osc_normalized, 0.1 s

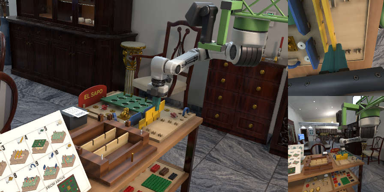R 703 66 116, 0 0 -100, -100 -7 0, 5. Base. Camera -3 1368 720, 48 -80 -35, -84 -54 8

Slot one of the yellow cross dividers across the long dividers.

[0.009, 0.110, 0.057, -0.006, 0.001, 0.109, 1.00, 0.000, 0.000, 0.000]
